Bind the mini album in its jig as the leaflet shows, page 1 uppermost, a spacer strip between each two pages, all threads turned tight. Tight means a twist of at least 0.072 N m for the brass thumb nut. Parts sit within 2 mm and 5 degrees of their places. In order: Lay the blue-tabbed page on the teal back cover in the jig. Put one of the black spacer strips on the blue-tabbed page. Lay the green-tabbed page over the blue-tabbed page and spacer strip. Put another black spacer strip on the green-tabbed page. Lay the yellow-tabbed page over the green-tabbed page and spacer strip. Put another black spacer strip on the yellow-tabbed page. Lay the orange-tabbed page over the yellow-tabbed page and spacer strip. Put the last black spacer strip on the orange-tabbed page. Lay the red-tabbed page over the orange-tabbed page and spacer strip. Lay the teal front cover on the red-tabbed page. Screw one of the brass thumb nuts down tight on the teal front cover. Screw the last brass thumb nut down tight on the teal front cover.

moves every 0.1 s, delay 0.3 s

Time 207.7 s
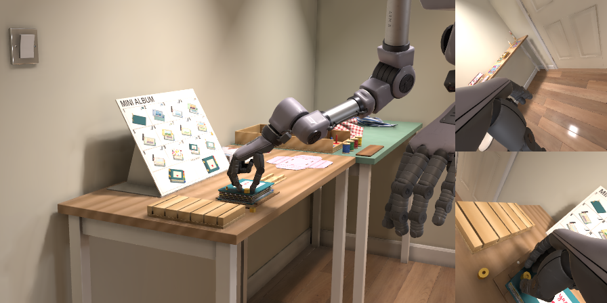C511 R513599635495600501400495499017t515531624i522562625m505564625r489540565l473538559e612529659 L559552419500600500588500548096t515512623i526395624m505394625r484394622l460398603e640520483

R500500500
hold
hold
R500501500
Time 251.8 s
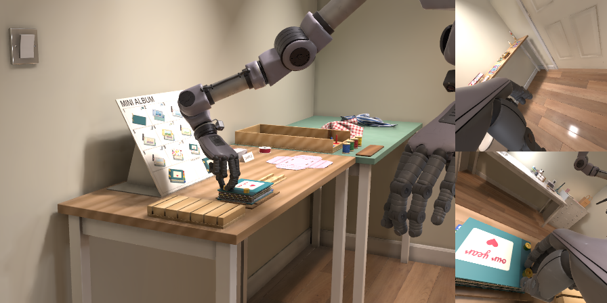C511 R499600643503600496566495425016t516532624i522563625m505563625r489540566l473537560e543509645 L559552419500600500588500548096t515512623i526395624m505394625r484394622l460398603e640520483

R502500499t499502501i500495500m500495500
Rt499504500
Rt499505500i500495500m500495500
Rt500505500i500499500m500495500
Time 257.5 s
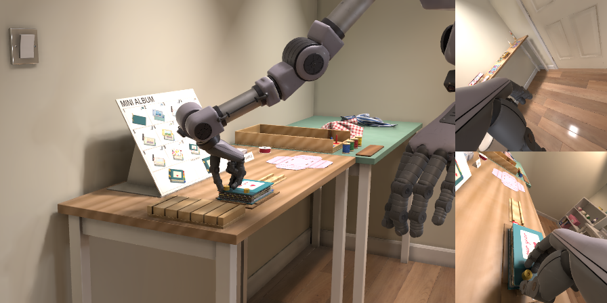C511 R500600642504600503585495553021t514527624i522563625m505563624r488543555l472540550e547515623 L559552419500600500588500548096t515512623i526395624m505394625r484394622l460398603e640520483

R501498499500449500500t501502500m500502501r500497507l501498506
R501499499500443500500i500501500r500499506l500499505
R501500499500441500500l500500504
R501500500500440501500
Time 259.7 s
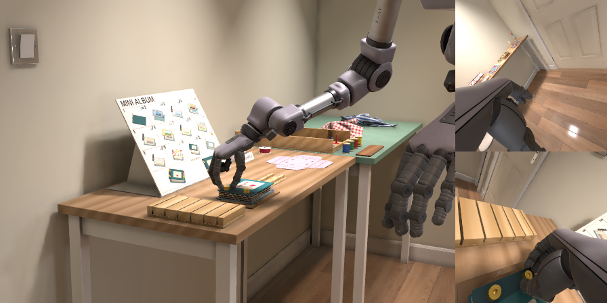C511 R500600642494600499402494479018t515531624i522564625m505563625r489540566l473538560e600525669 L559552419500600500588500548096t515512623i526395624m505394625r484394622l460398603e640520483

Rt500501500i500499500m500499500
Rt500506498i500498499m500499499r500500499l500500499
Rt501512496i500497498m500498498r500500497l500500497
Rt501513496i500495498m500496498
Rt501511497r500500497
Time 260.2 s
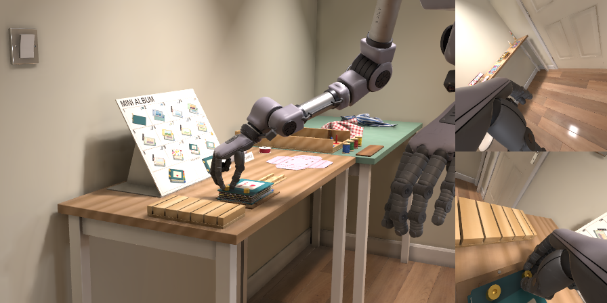C511 R500599642494600499402494479011t515532625i521558626m505558626r489540566l473538560e599525669 L559552419500600500588500548096t515512623i526395624m505394625r484394622l460398603e640520483

Rm500495498r500500497l500500498
Rl500500498
Rr500500497l500500498
R499500500500501500500r500500497l500500498
R499500500500507500500
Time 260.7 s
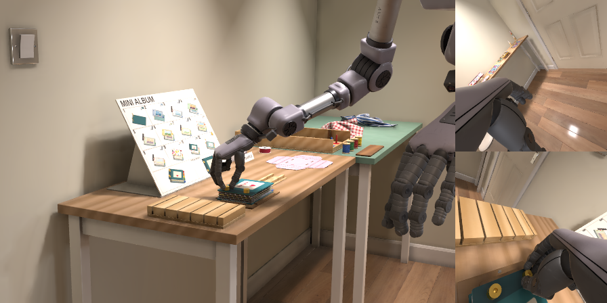C511 R500600642494600499402494479009t515535624i521559625m505558625r489540562l473538557e600525669 L559552419500600500588500548096t515512623i526395624m505394625r484394622l460398603e640520483

R499501500500516500500r500501497l500501498
R499501500500532500500
R499502500500546500500
R498502500500555500500m500497499r500501499l500501498
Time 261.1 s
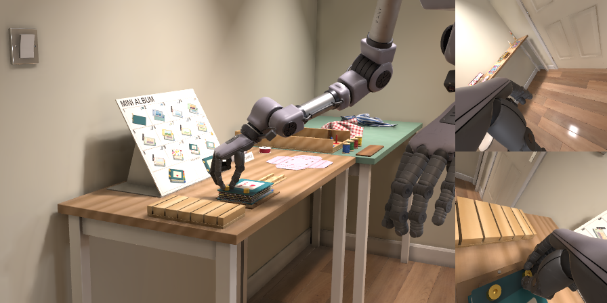C511 R500600642494600499402494483009t515534624i521559625m505558625r489540559l473538554e600525668 L559552419500600500588500548096t515512623i526395624m505394625r484394622l460398603e640520483

R498502500500559500500
R498502500501560500500t505510497r500502499
R499502501501560500500
R499502501501561500500t508511497l500501499
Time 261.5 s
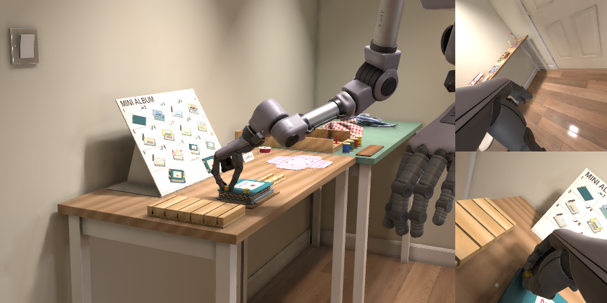C511 R500600642495600501409495542007t512535624i521557625m505557625r488541557l473539553e600531655 L559552419500600500588500548096t515512623i526395624m505394625r484394622l460398603e640520483

R499502501501559499500
R500501501501546499500
R501501501501530499500i500498499m500495497
R501501501501515499500t504509498i500499500m500495498
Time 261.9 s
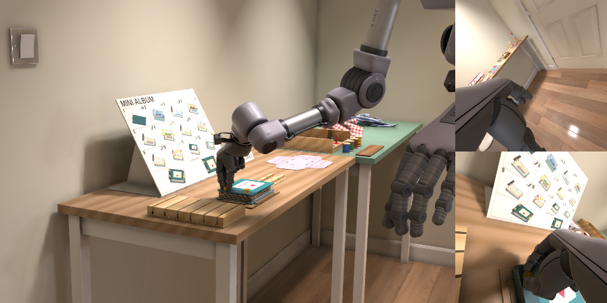C511 R499600642497600504474495597007t511534624i521556625m505557625r488543556l472539551e584533635 L559552419500600500588500548096t515512623i526395624m505394625r484394622l460398603e640520483

Rt500506498l500500501
Rr500499501
hold
Rm500496498
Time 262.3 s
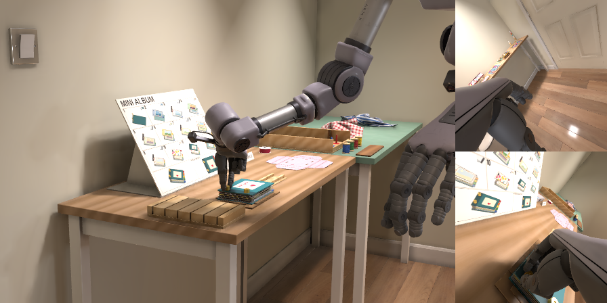C511 R499600642500600506522495597006t517536624i521556624m505558625r488543556l472540550e570529628 L559552419500600500588500548096t515512623i526395624m505394625r484394622l460398603e640520483

Rt500503499m500498499
Rt501500500i500501500m500501500r500501499
Rt500499500
Ri500502500m500501500
Rt500499500m500501500
Rt500498500i500503500m500503500
R501500500t500495500i501507500m500505500r500499502l500499501
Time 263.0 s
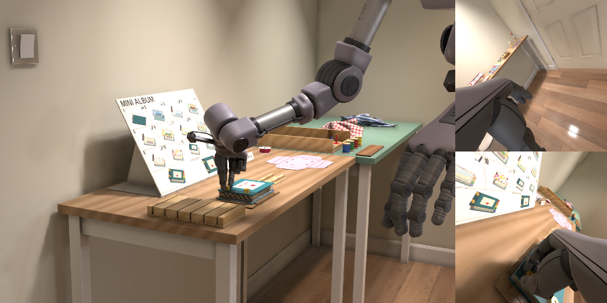C511 R499600642501600506523494597009t517534624i521557625m505560625r488543556l472540551e570529628 L559552419500600500588500548096t515512623i526395624m505394625r484394622l460398603e640520483

Rt499494500i501507500r500498506l500499504
Rt499497500r500497506l501498505
Rt499499500r500498507l500498506
R499498500500494500500t499501500r500499505
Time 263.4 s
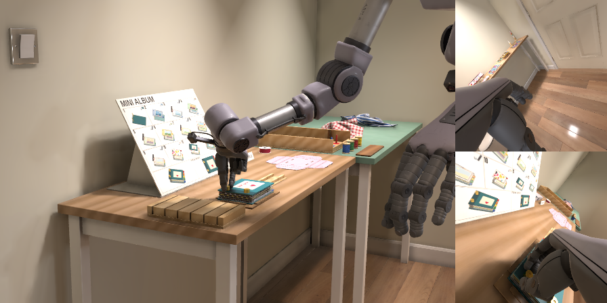C511 R499600642501600506523494597017t517531624i522562625m505563625r488543557l472540552e570529628 L559552419500600500588500548096t515512623i526395624m505394625r484394622l460398603e640520483

R499496500500486500500l500500503
R501497500499470500500r500500502
R501498500500453500500l500500501
R502499500500443500500
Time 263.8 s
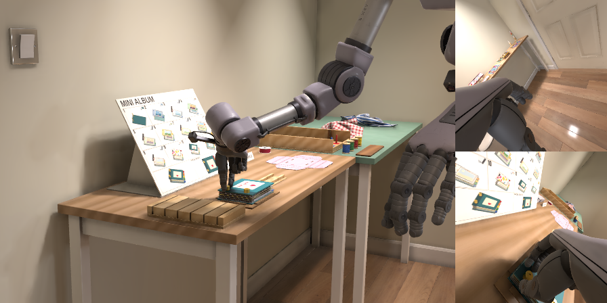C511 R499599642501600506517494598021t516529624i522565625m505565625r489540565l473537558e571529628 L559552419500600500588500548096t515512623i526395624m505394625r484394622l460398603e640520483

R501499500500440500500
R500499500500440501500
R501500500500440501500t500501500i500501501m500499500
R501500500499441501500t499500500
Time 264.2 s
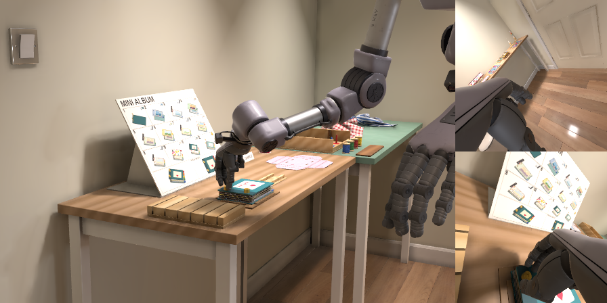C511 R499599642498600504450495587021t515529624i522565625m505565625r489540566l473538559e587533638 L559552419500600500588500548096t515512623i526395624m505394625r484394622l460398603e640520483

R501500501499442501500t500505499i500499500m500498499r500500499
R500500501499454501500t500501500i500498500m500499500r500500501
R499500501499469501500t500503499i500497499m500498499r500500501
R499500500499485501500t500498501i500499500m500501501r500500501
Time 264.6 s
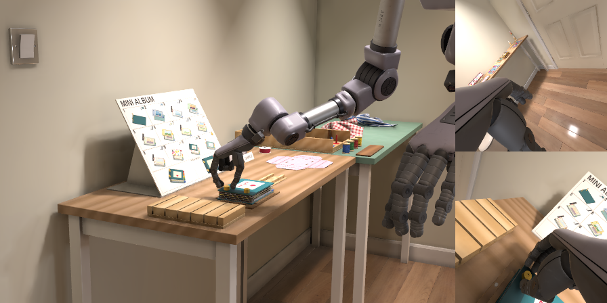C511 R500599642495600502402495519021t515529624i522566626m505564625r489540566l473538559e600530658 L559552419500600500588500548096t515512623i526395624m505394625r484394622l460398603e640520483

R500500500499494500500i500499500m500501500
Rm500501500
R499500500500500500500
hold
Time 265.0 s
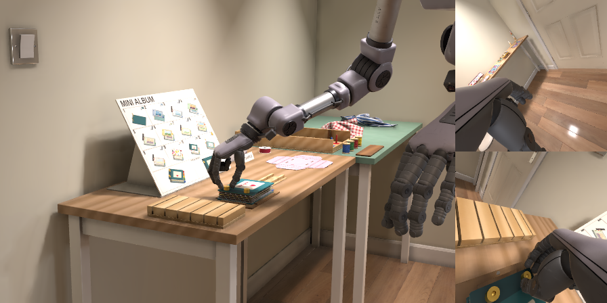C511 R500599642494600499402494480018t515531624i522564625m505563625r489540566l473538559e600525669 L559552419500600500588500548096t515512623i526395624m505394625r484394622l460398603e640520483

hold
R500501500
R500502500t500503500i500499500
R500502500t500506500i500496500m500497501
Rt500507500i500495500m500496501
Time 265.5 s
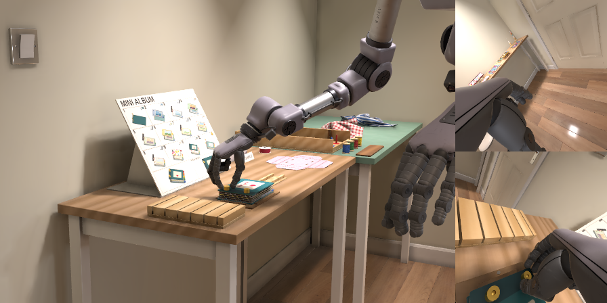C511 R500599642494600499402494479019t515530625i522564625m505564625r489540566l473538559e599525669 L559552419500600500588500548096t515512623i526395624m505394625r484394622l460398603e640520483

Rt500507499i500495500m500496500
Rt500502499i499495500m500494500
Ri499495500m500494500
Ri500499500
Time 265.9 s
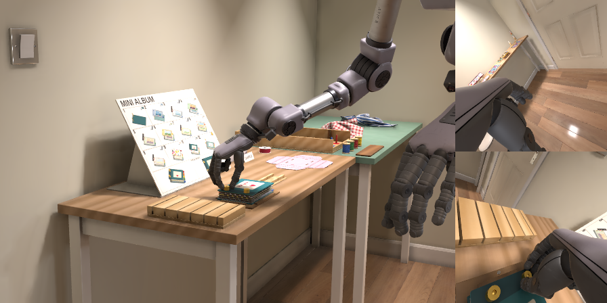C511 R500599642494600499402494479013t515532625i522560625m505561626r489540566l473538559e599525669 L559552419500600500588500548096t515512623i526395624m505394625r484394622l460398603e640520483

Rt500504499i500498499m500499499
Rt501509498i500497499m500498499r500500499
Rt501513496i500494498m500496497r500500497l500500497
Rt501513496
Rm500495498r500500497
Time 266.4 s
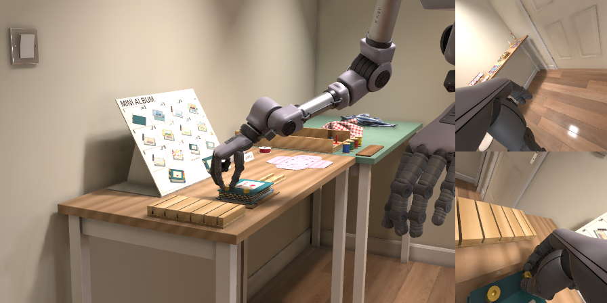C511 R499600642494600499402494479010t515532625i521557626m505556626r489540566l473538559e599525669 L559552419500600500588500548096t515512623i526395624m505394625r484394622l460398603e640520483

Ri499494498r500500497l500500498
Rr500500497l500500498
Rr500500497l500500498
hold
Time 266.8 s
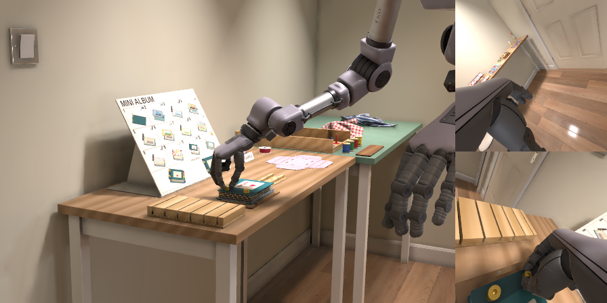C511 R500600642494600499402494479007t515534624i521556626m505556625r489540563l473538557e599525669 L559552419500600500588500548096t515512623i526395624m505394625r484394622l460398603e640520483

R500501500500505500500r500501497l500501498
R500501500500513500500
R500502500500527500500
R500502500500542500500t502512497r500501498l500501498
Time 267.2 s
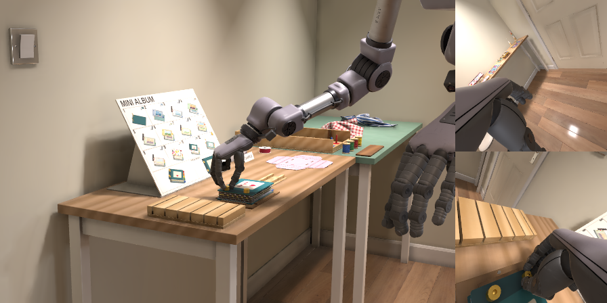C511 R500600642494600499402494480007t515534624i521556626m505556625r489540560l473538554e599525669 L559552419500600500588500548096t515512623i526395624m505394625r484394622l460398603e640520483

R500503500500553500500
R500503500500559500500t505512497m500495497
R500503500500560500500t508512497r500501499l500501499
R499503499501561500500
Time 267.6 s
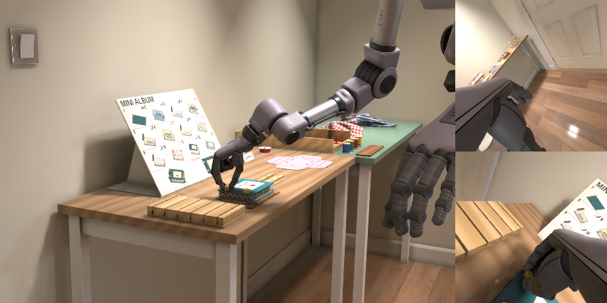C511 R499600642495600501404495526008t511534624i521556626m505557626r488542557l473539552e601529661 L559552419500600500588500548096t515512623i526395624m505394625r484394622l460398603e640520483

R499503500501561500500
R499502499500561500500t512512497i499493498m500497499
R498502498501550500500
R498501499501535500500
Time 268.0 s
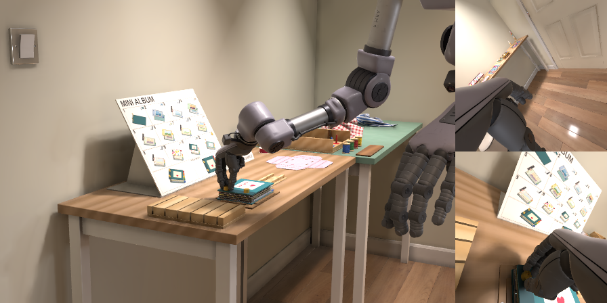C511 R500600643498600504458495590005t508535624i521557626m505553624r488543556l472540551e591533641 L559552419500600500588500548096t515512623i526395624m505394625r484394622l460398603e640520483

R498501499501520500500
hold
hold
R497501500500501500500
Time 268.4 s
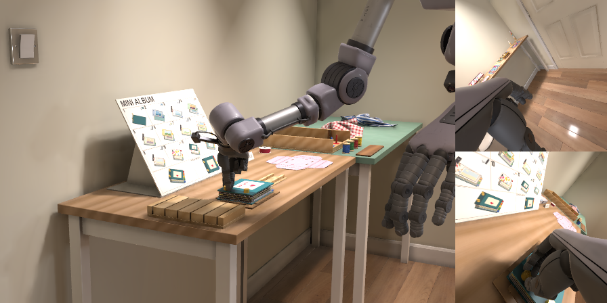C511 R500600643500600505518495598005t509535624i521557626m505554624r488543556l472540551e573530629 L559552419500600500588500548096t515512623i526395624m505394625r484394622l460398603e640520483

hold
Rm499500500
hold
hold
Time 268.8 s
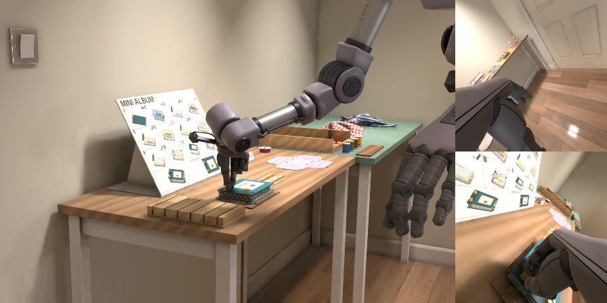C511 R500600642501600506522494597005t510536624i521558626m505553624r488543556l472540551e571529628 L559552419500600500588500548096t515512623i526395624m505394625r484394622l460398603e640520483

hold
Rt508508498i499493497
Rt503503500i500498499
Rt500499500i500501500
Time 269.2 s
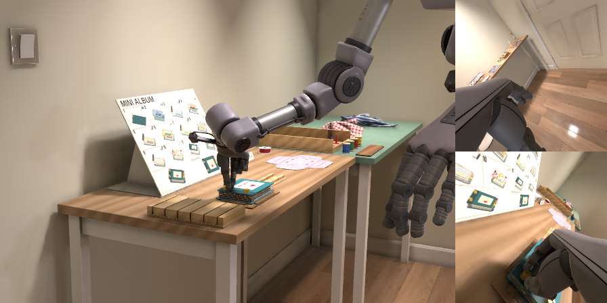C511 R500600642502600506523494597005t510536624i521558626m505553624r488543556l472540551e571529628 L559552419500600500588500548096t515512623i526395624m505394625r484394622l460398603e640520483

Rm500501500
Rt501498500i500501500m500501500
Rt502498500i500501500m500502500
Rt502496500i500504500m500504500
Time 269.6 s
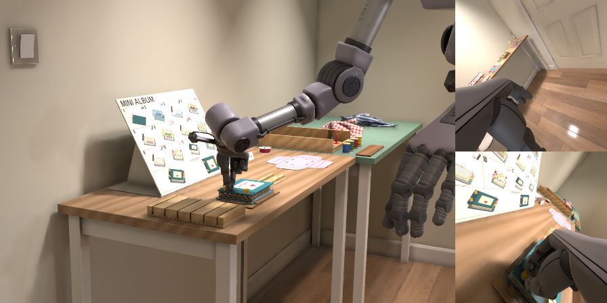C511 R500600642501600506523494597006t508535623i521559626m505554624r488543556l472540551e570529628 L559552419500600500588500548096t515512623i526395624m505394625r484394622l460398603e640520483

Rt505491501i501509500m500510500r500499503l500499502
Rt507488501i501512499m500512500r500498506l501498505
R500501500t506492501i501511499m500508501r500497507l501498506
Rt503498500i500504499r500498506l500498505
Rt501503500i500498500r500500504l500500504
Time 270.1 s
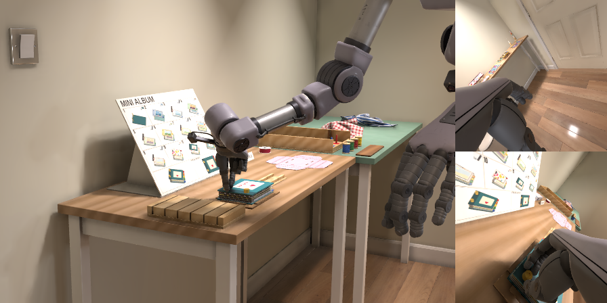C511 R499600642501600506523494597018t511529624i522564626m505561624r488542557l472539552e570529628 L559552419500600500588500548096t515512623i526395624m505394625r484394622l460398603e640520483

Rr500500503
R500498499i500497500l500500502
R500494499
R502487500500499500500i500499500
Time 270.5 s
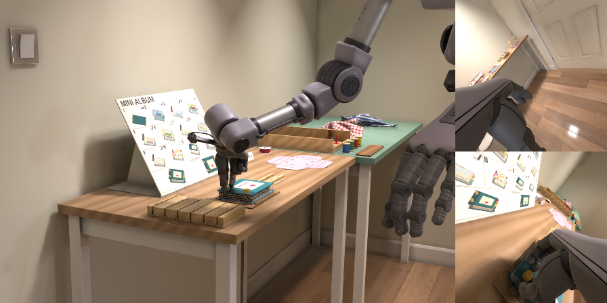C511 R499600642501600506523494597027t515525624i522569625m505566625r489540564l473538558e570529628 L559552419500600500588500548096t515512623i526395624m505394625r484394622l460398603e640520483

R508482503500497500500
R527487508499489500500
R547497513499482500500
R561503517499477500500
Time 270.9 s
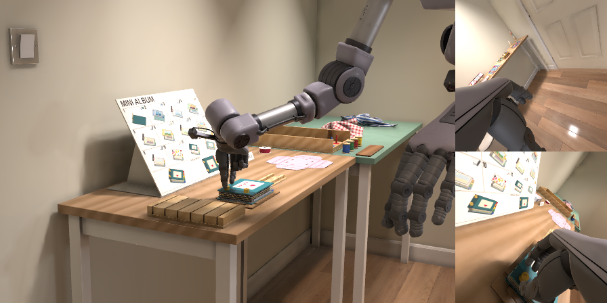C511 R500596642501600506522494597025t515527624i522567625m505566625r489540566l473537560e571529629 L559552419500600500588500548096t515512623i526395624m505394625r484394622l460398603e640520483

R561503517498476500500
R554502516497478500500
R545501513497482499500
R533501510498487499500
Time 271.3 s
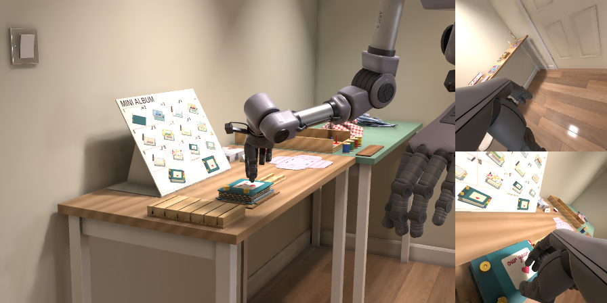C511 R520594648499600504495496600025t515527624i522567625m505566625r489540566l473537560e595534641 L559552419500600500588500548096t515512623i526395624m505394625r484394622l460398603e640520483

R520501506499492500500
R508500502
R503500500500499500500
hold
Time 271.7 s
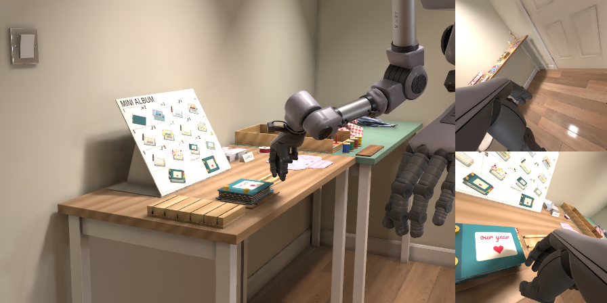C511 R537595653500600500471499596025t515527624i522567625m505566625r489540566l473537560e619530654 L559552419500600500588500548096t515512623i526395624m505394625r484394622l460398603e640520483

hold
R496495495t500498500i500502500m500503500
R491487489t500494500i501506500m500506500
R484475479t500493500i501507500m500508500
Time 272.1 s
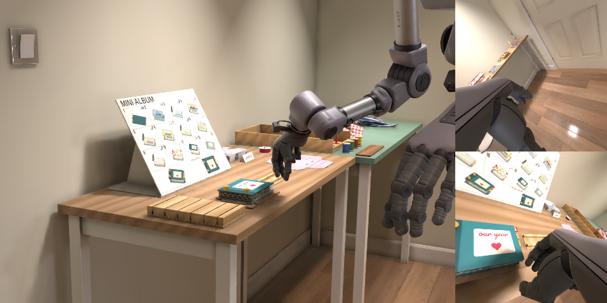C511 R538595653499600500469499595025t515527624i522567625m505566625r489540566l473537560e622528656 L559552419500600500588500548096t515512623i526395624m505394625r484394622l460398603e640520483

R480466473
R480463471m500503500
R484466475500500499500
R490474482
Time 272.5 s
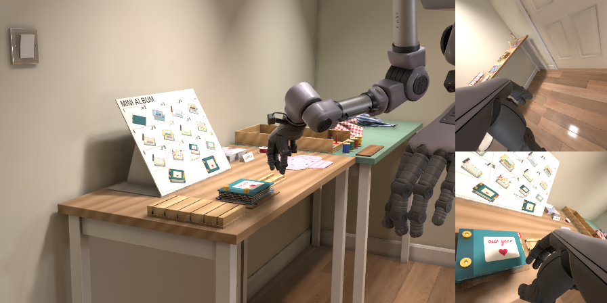C511 R534587647499600500469499595037t515521624i523573625m505573625r489540566l473537560e620530652 L559552419500600500588500548096t515512623i526395624m505394625r484394622l460398603e640520483

R494484490
R498493495
hold
hold
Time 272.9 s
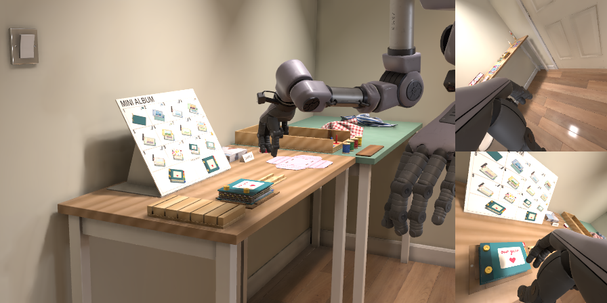C511 R528574637500600500469500595040t515520624i523574625m505575625r489540566l473537560e613534641 L559552419500600500588500548096t515512623i526395624m505394625r484394622l460398603e640520483

hold
hold
hold
hold
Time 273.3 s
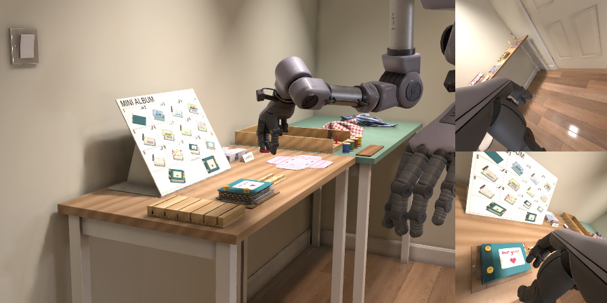C511 R527573636500600500469500595040t515520624i523574625m505575625r489540566l473537560e612534640 L559552419500600500588500548096t515512623i526395624m505394625r484394622l460398603e640520483

hold
hold
hold
hold
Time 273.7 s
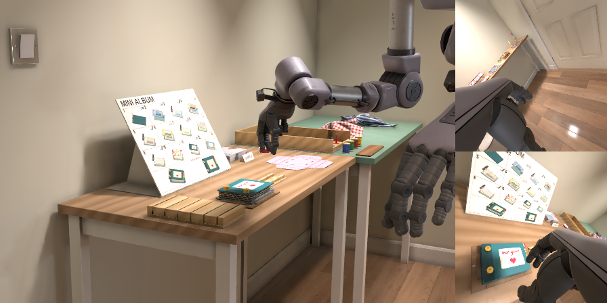C511 R527573636500600500469500595040t515520624i523574625m505575625r489540566l473537560e612534640 L559552419500600500588500548096t515512623i526395624m505394625r484394622l460398603e640520483

hold
hold
hold
hold
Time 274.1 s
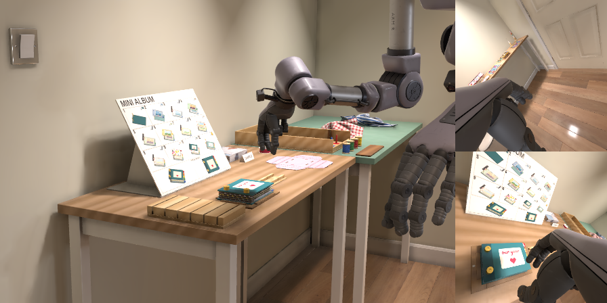C511 R527573636500600500469500595040t515520624i523574625m505575625r489540566l473537560e612534640 L559552419500600500588500548096t515512623i526395624m505394625r484394622l460398603e640520483

done
